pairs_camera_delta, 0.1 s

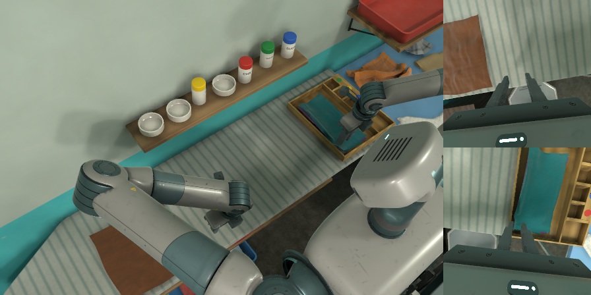R 420 -31 1537, -10 47 88, 81 -48 35, 22. L 2 231 1344, -13 41 90, 83 -45 32, 46. Base. Camera 1312, 2 -57 -82

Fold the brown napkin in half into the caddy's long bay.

R: position x=-27 y=-7 z=-12 rotation rx=+0.4 ry=+0.0 rz=+0.0 grip=+3 | L: position x=+0 y=+0 z=+0 | base forward=+0 left=+0 turn_left=+0.0
